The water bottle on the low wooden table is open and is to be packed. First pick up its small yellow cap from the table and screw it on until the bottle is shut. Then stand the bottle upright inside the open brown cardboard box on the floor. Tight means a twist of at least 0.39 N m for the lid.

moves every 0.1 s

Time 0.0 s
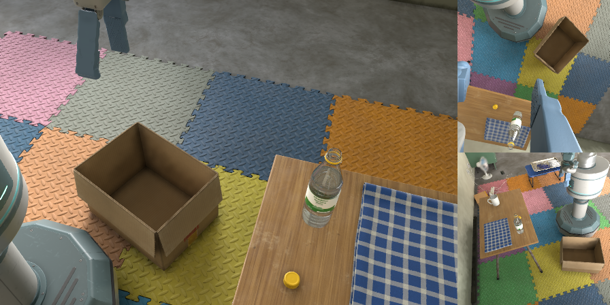C549 R454615409501600500527499596090e395486380

R501502500500500500460
R506506496500496500500
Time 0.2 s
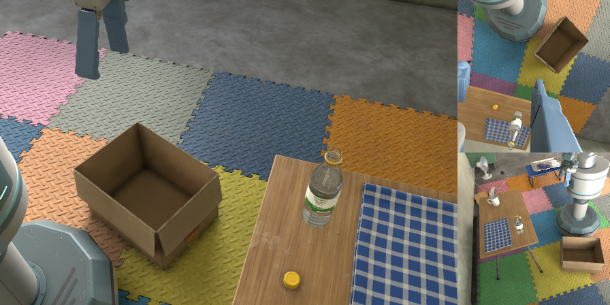C549 R453615409501600500527499596090e395486380

R514511490500491500500
R523519482500484501500
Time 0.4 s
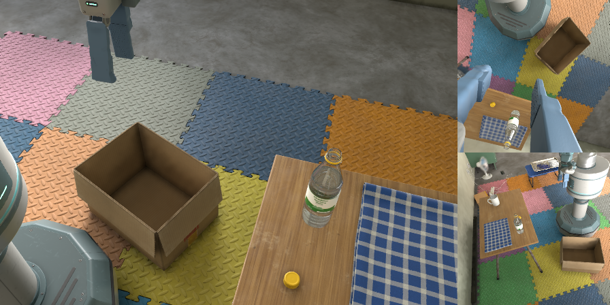C549 R457618406501600501519499598053e398486380

R531524475500479500500
R536529470500476500500
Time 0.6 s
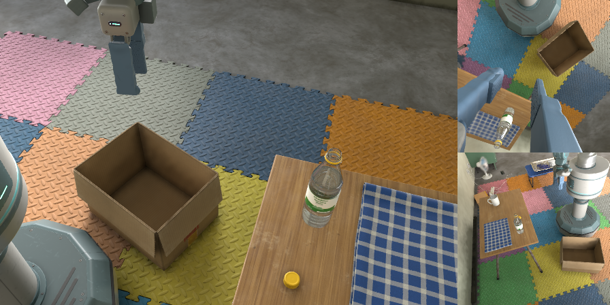C549 R463623400500600501502499600050e404489380

R538529469500475500500
R537530468500475500500
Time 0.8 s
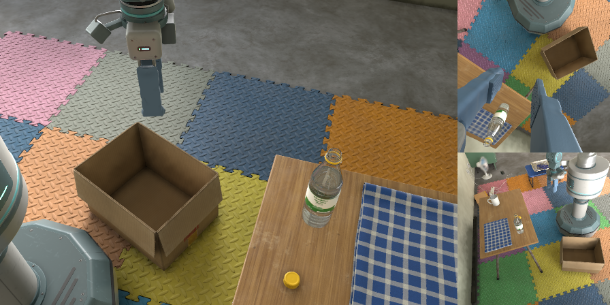C549 R471629394500600501484499599050e413493379

R537530468500475499500
R538530468499475499500
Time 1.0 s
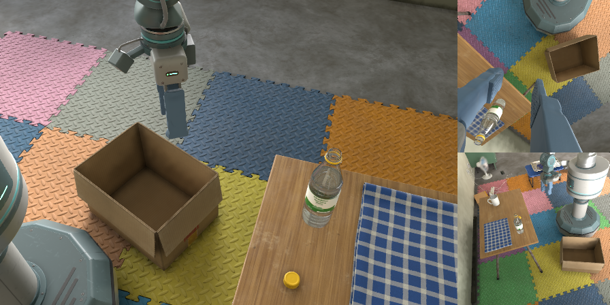C549 R479634387500600501467499594050e421497377

R538530468499475499500
R538530468499475500500
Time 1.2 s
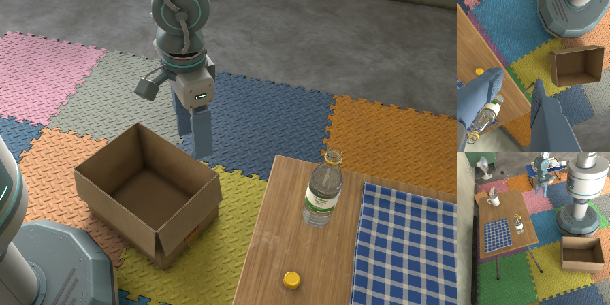C549 R486640381500600501451499587050e429502374

R538530468500475500500
R538530469500475499500
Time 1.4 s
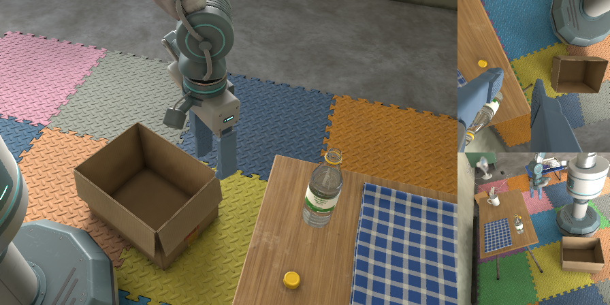C549 R494646374499600501436498577050e436509371

R538530468500475499500
R538530469499475499500
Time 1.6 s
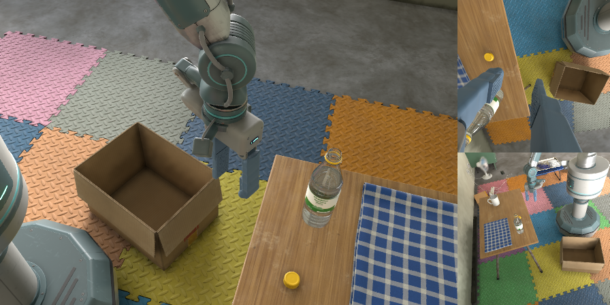C549 R502652368499600501423498564050e443515368

R537531469499476499500
R536532470500476499500
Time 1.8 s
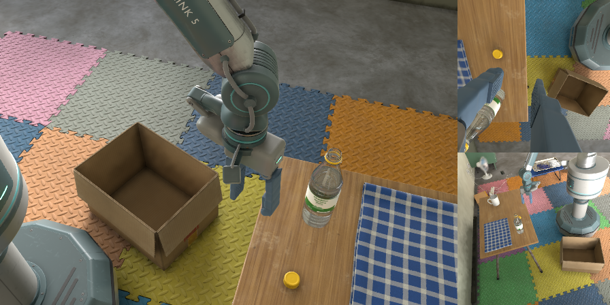C549 R508656363499600501416499554050e449522364

R536534470500475499500
R534537472500475499500
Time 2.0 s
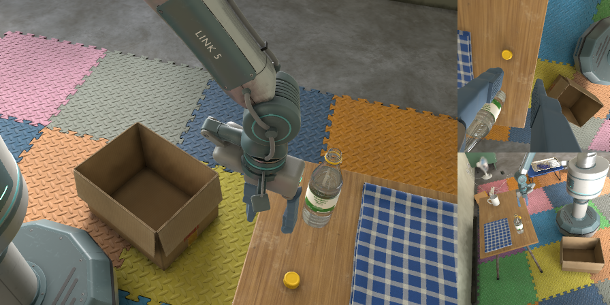C549 R517665355499600501406499534050e454531360

R532540474499475499500
R527541477499475499500
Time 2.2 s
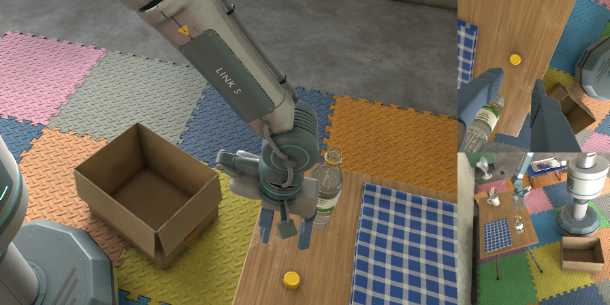C549 R523673350499600500401499516050e459541357

R521540483500475499500
R514535490500478499500
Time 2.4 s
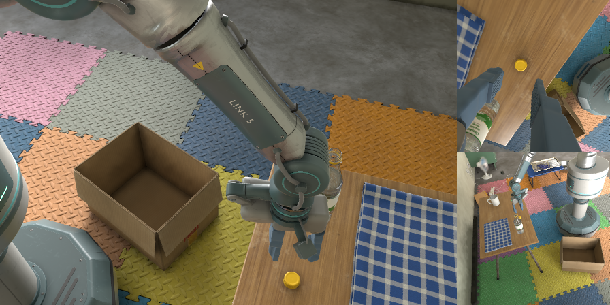C549 R526679347499600501400499503050e462550355

R508527496500482499500
R504517499499488499500
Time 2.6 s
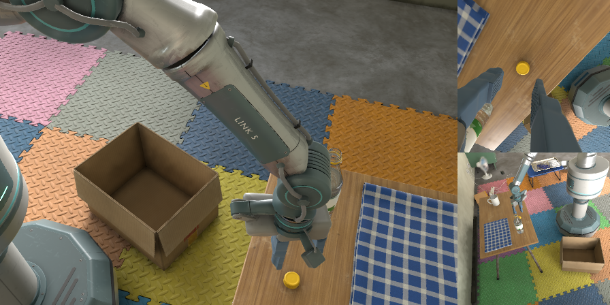C549 R528685346499600501401499489050e464556354

hold
R501502501500499499500
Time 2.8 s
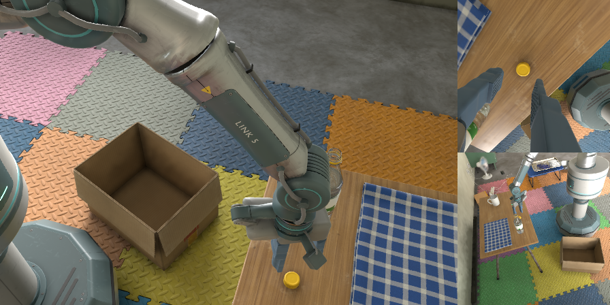C549 R528686346499600500401499485050e464557354

hold
hold
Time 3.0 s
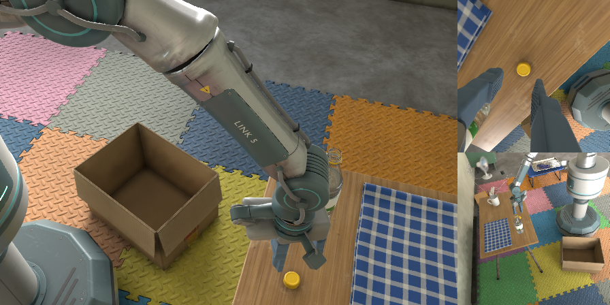C549 R528686346500600500401500485050e464557354

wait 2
R500502501
R501503501
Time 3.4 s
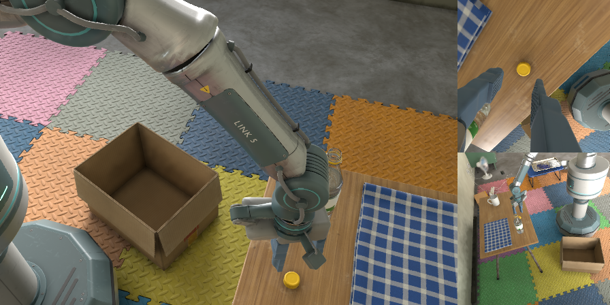C549 R528686346500600500401500485050e464557354

hold
R501502501
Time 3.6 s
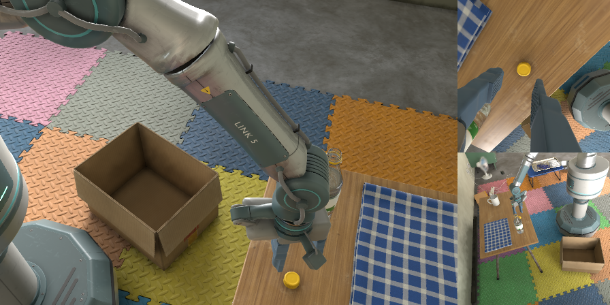C549 R528687346500600500401500485050e464557354

hold
hold
R503509498
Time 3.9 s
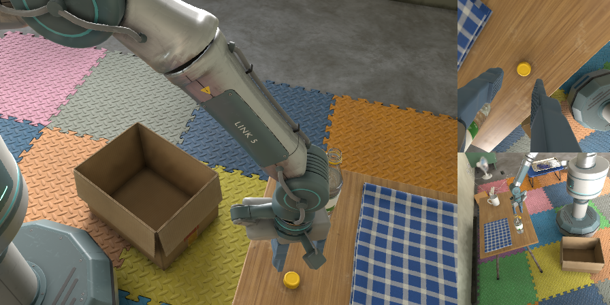C549 R528687346500600500401500485050e464557354

R505517496
R505524496
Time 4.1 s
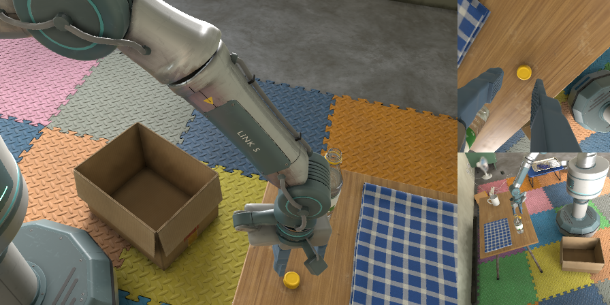C549 R529691345500600500401500485050e465560353

R505524497
R503524498
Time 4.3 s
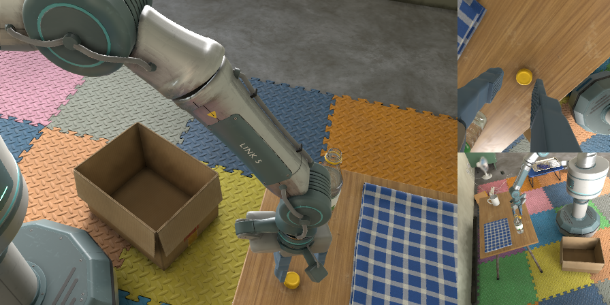C549 R530695344500600500401500485050e466565353

R502522499
R501518500
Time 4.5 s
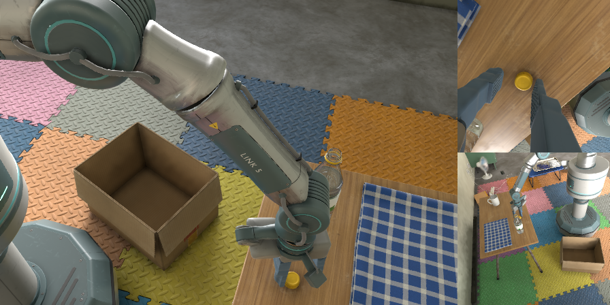C549 R530700344500600500401500485050e466569353

R500513500
hold
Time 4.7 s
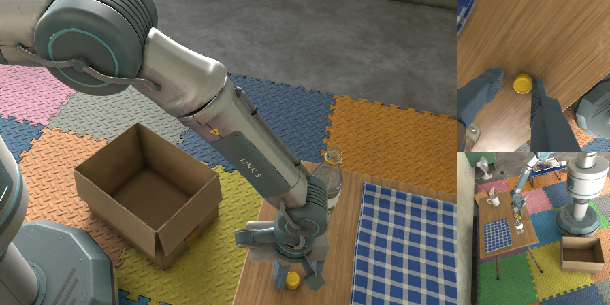C549 R530702344500600500401500485050e466572352

hold
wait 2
R501502501500500500460
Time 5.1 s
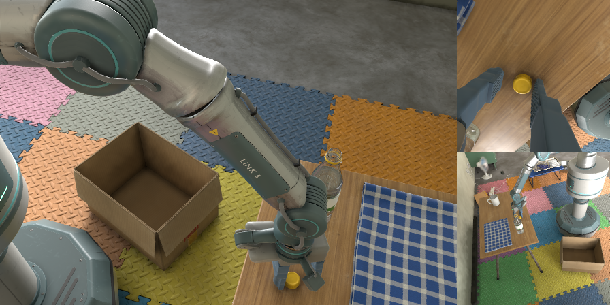C549 R530702344500600500401500485050e466572352

R501502501500500500460
R501501500500500500460
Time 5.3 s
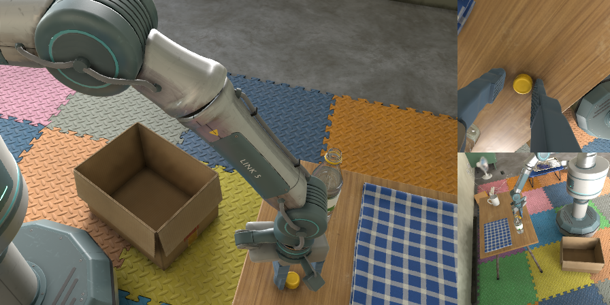C549 R530702344500600500401500485038e466572352

R501501500500500500462
hold
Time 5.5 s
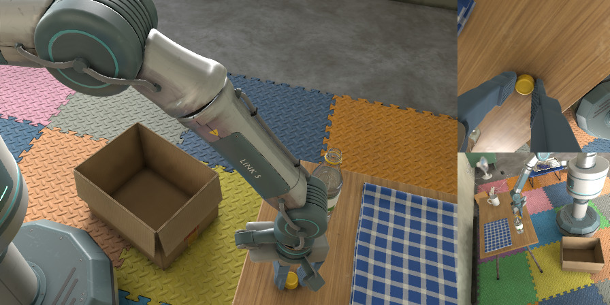C549 R530702344500600500401500485030e466572352

hold
hold
hold
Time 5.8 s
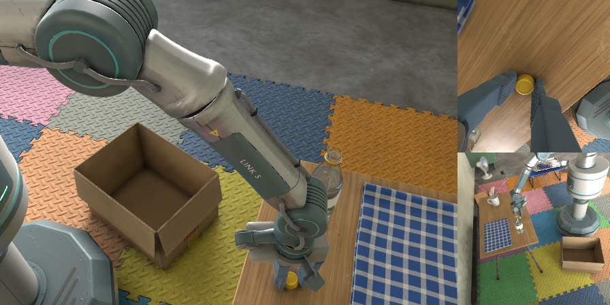C549 R530702344500600500401500485030e466572352

R500491500
R500480500499498500500
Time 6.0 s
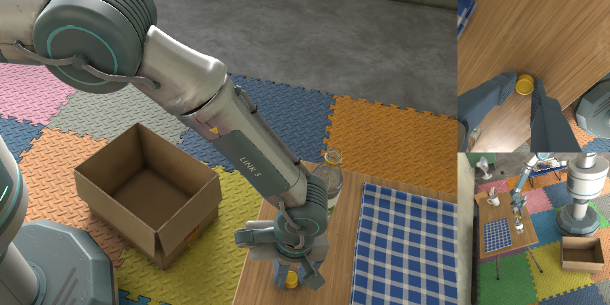C549 R530699344500600500401500485030e466571352

R501466501499491500500
R502459503500484501500
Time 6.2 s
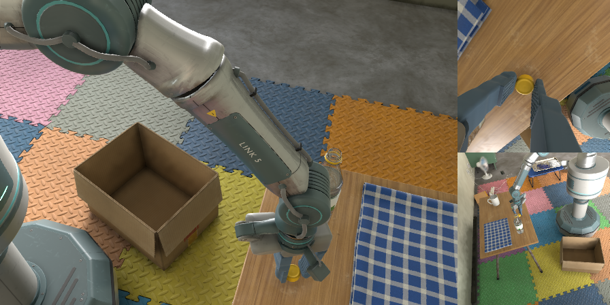C549 R530692344501600500403500477030e466565353

R503453504500479501500
R503452505500478501500
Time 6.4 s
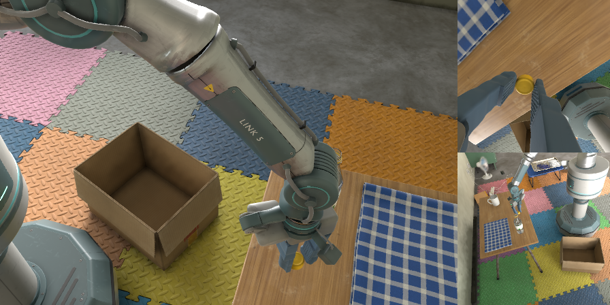C549 R531684345500600500406500466030e464557353

R503451505500479501500
R503452505500479501500
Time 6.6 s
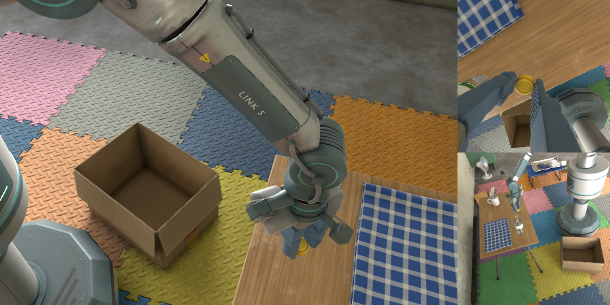C549 R531674346500600500412500452030e462549354

R504453506500479501500
R505453508500479501500
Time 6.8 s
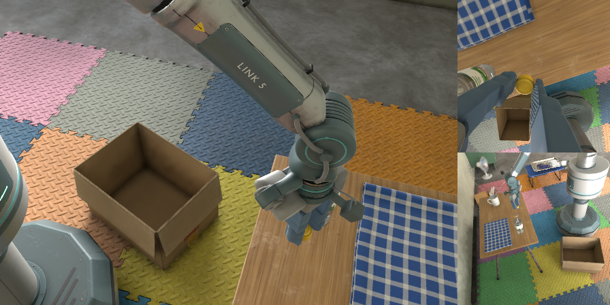C549 R532661347500600499423499436030e459543355

R507454512500479501500
R510457518500478501500
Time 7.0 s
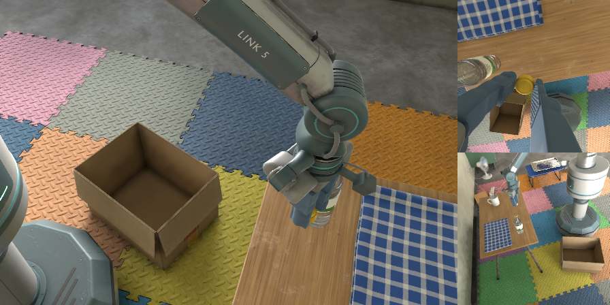C549 R533651350499600499434499425030e457538357

R515463526500478501500
R518470533500479500500
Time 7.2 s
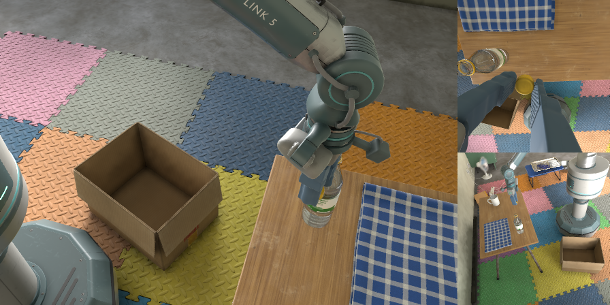C549 R536644356499600499447499415030e456535360

R521479538500479500500
R522487541500479500500
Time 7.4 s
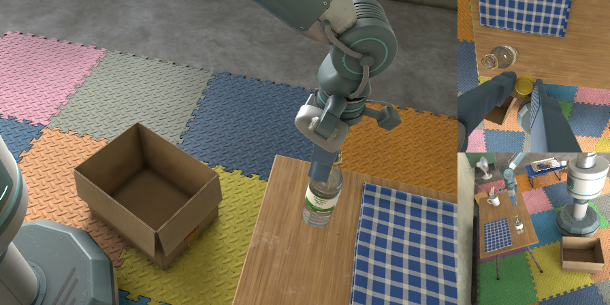C549 R541639364499600499461498408030e457535364

R522495541500479500500
R521499538500480500500
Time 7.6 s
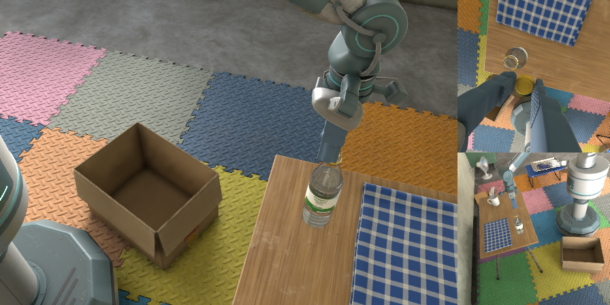C549 R545638372499600498475498403030e458539369

R517503530500487500500
R512504522
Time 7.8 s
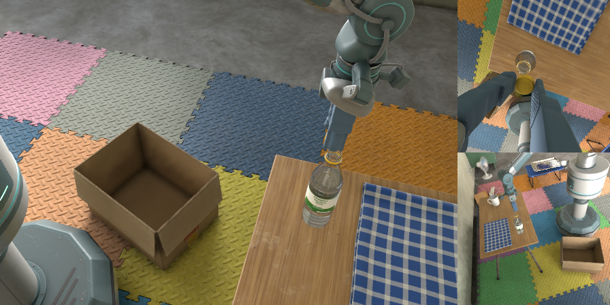C549 R548638378499600498483498402030e460544372

R506503511
hold
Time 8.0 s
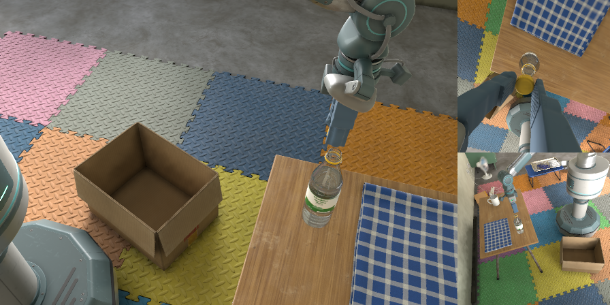C549 R549638380500600498482498402030e461546374

hold
hold
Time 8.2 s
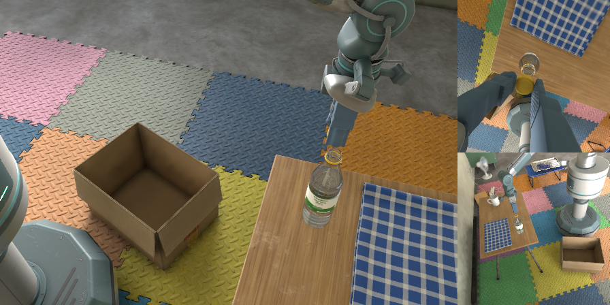C549 R549639379500600498482498402030e461546374

R502509500
R504516499
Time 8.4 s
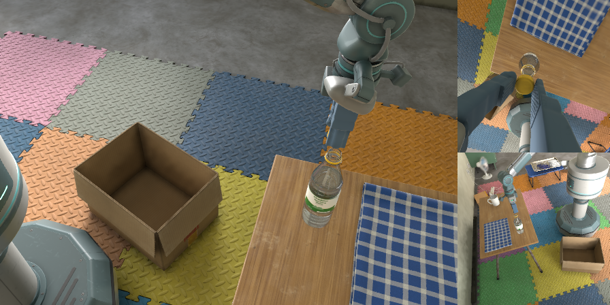C549 R549640379500600498482498402030e461546374

R505521499
R504519499
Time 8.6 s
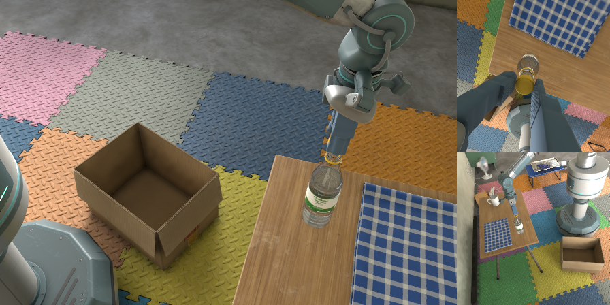C549 R550644379499600498482498402030e462550373

R502517500
R501512500
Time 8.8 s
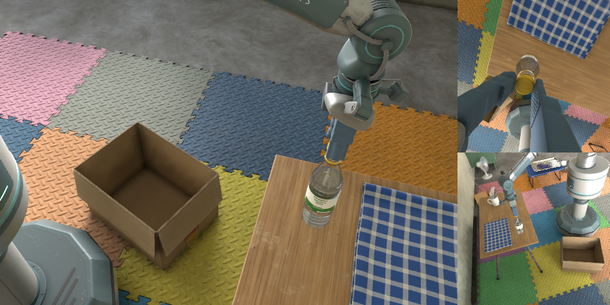C549 R550647379499600498482498402030e463552373

hold
hold
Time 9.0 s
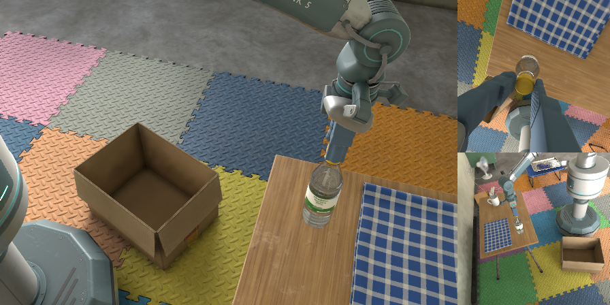C549 R550648379500600498482498402030e463553373

hold
hold
R501503501
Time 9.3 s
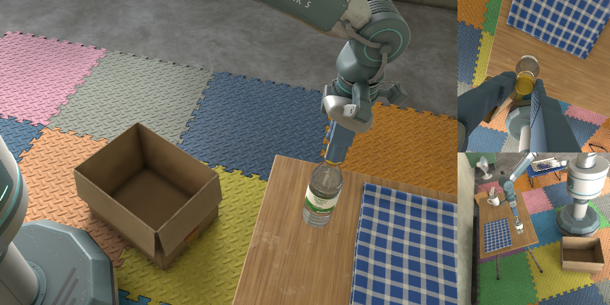C549 R550648379500600498482498402030e463553373

hold
R500504501
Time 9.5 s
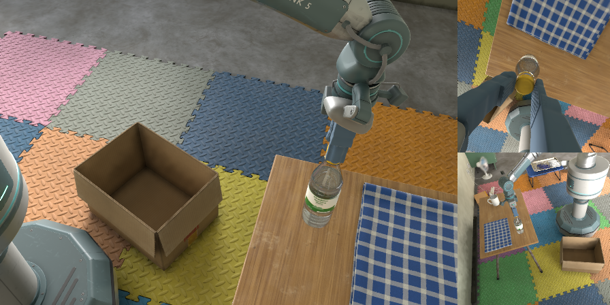C549 R550648379500600498482498402030e463553373

R500504501
R500506501
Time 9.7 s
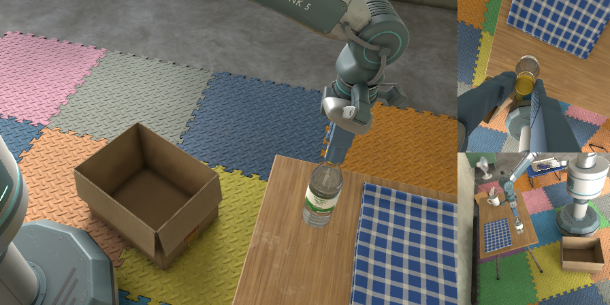C549 R550649379500600498482498402030e463553373

R501506501
hold
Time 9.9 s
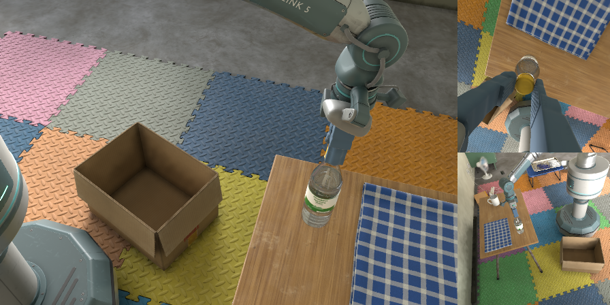C549 R550650379500600498482498402030e464554373

R500502501
hold
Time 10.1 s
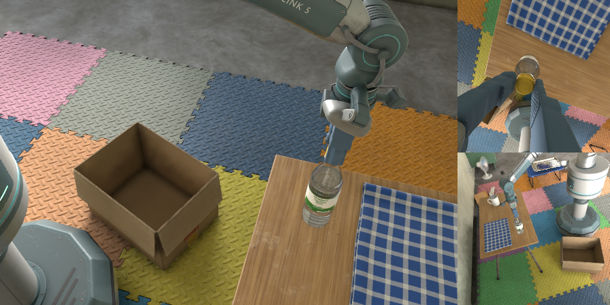C549 R550650379500600498482498402030e464554374

hold
R500502501
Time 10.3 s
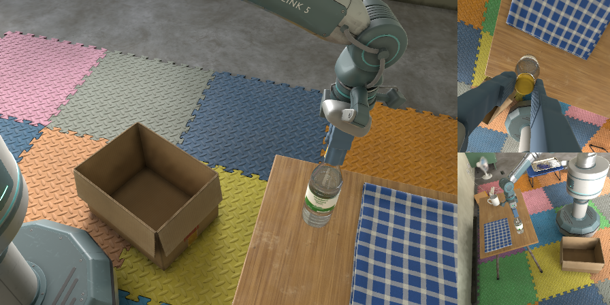C549 R550650379500600498482498402030e464554374

R500503501500502500500
R498505501500514500500
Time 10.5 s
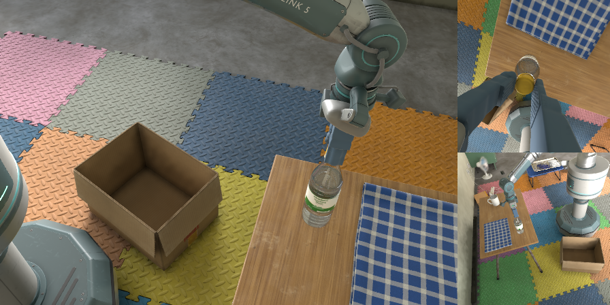C549 R550650379500600498481498402030e464554374

R496507502500528500500
R495508503500542501500
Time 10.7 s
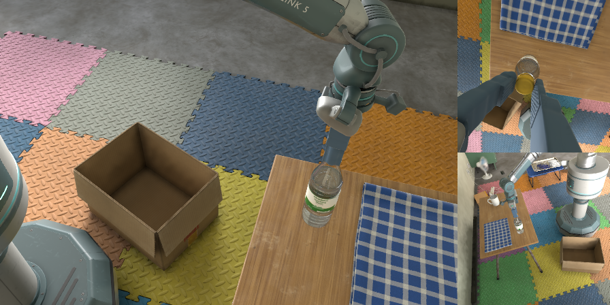C549 R550650379500600498464498407030e463553374

R494508505499551501500
R495509506499556501500
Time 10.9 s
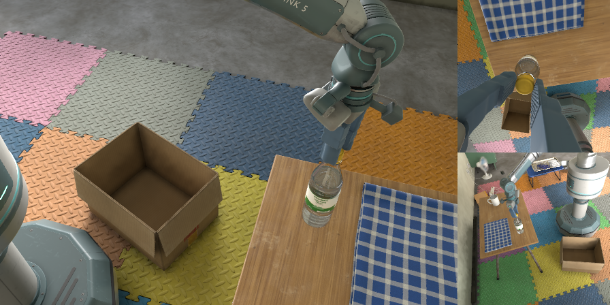C549 R548650380499600499427498432030e463553374

R495510507499557500500
R497510508499556500500
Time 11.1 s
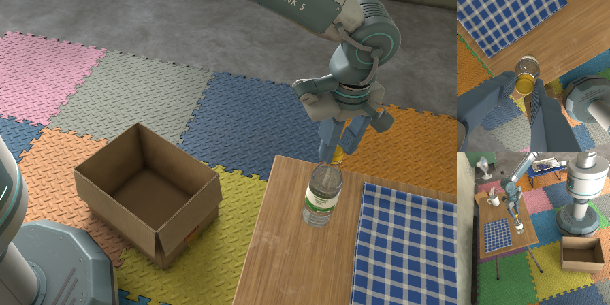C549 R548650381499600500410499457030e463552374

R498511508499556501500
R500512508500557501500
